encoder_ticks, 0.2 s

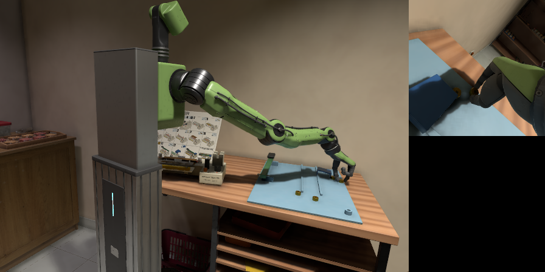R joints 48 35 37 -61 40, 606 -589 845, 0 0 -100, 48 -88 0, 7, tips 15 31 124, 15 63 125, 6 44 70, -10 40 62. Torso joints 686. Base. Camera -636 -746 1235, 78 59 -20, 61 -79 4
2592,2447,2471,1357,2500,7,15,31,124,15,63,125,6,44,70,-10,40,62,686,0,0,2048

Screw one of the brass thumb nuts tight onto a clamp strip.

2593,2447,2470,1357,2500,0,15,39,122,16,56,123,6,44,67,-10,40,59,686,0,0,2048
